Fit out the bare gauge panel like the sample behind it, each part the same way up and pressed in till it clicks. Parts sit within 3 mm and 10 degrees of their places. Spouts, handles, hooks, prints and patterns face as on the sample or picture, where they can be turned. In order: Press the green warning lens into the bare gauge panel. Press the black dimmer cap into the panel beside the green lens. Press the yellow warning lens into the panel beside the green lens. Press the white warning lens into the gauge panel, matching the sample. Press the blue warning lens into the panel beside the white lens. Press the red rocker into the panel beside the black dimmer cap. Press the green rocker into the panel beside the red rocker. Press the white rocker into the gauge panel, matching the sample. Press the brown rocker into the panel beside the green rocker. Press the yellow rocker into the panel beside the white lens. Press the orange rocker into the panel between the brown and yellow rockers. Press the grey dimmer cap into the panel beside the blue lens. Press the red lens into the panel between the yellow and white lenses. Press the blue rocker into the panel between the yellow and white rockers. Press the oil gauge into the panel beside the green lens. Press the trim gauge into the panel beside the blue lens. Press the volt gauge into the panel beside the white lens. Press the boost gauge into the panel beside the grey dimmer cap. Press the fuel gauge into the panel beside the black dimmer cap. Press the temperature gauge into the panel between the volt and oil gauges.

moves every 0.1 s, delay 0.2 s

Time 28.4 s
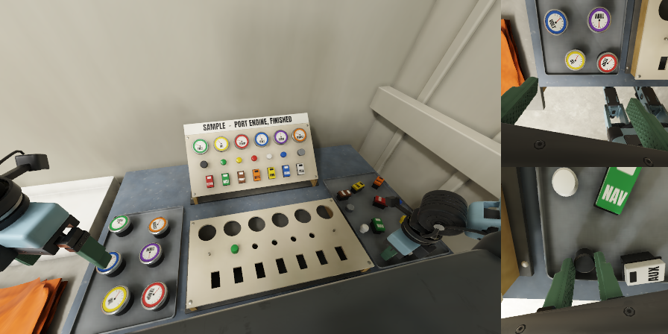C544 R594639306500600500590500543025e640548256 L421581282500600500600500498110e357547245 E489544

R500489500
R499478501
R497466503
R493460507
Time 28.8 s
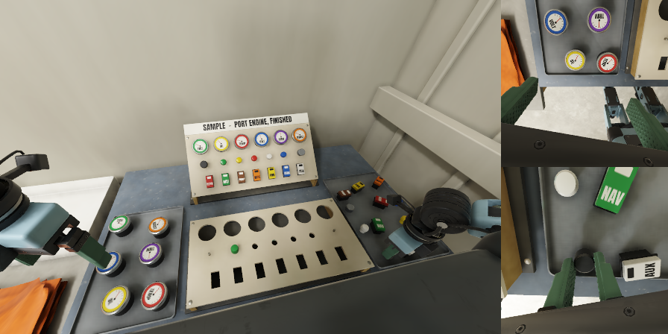C544 R594636306500600500590500543024e640547255 L421581282500600500600500498110e357547245 E489544

R480466515
R466478522
R457489521
R452496516e483513549
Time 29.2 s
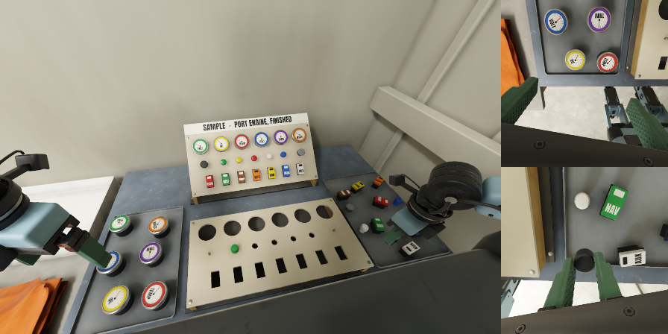C544 R588621311500600500590500543024e640546255 L421581282500600500600500498110e356547245 E489544

R449499511e480510549
R448499508500500500500
R448501503
R448501500
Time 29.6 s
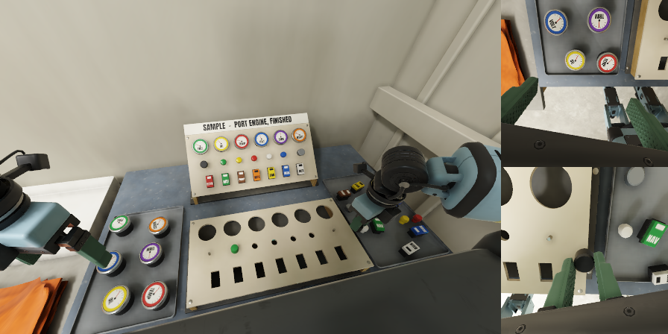C544 R567619317500600500590500543024e633552276 L421581282500600500600500498110e357547245 E489544

R448500496
R449500492e464508538
R450500488e462507535
R451500485e459508532
